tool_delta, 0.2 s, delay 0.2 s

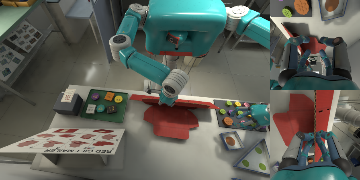R 127 579 291, 1 99 17, 79 -11 60, 1, tips 0 -6 121, 8 0 121, 0 8 121, -8 0 120. L 438 581 187, -40 91 6, 54 29 -79, 40, tips 0 27 123, 27 0 123, 0 -26 123, -27 0 123. Base. Camera 732, -3 85 52, 100 4 0

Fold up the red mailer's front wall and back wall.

R527526461523478500499t500525479i467500467m499465465r533500467 L499500500500500500501t500500500i501500501m500500500r500500500
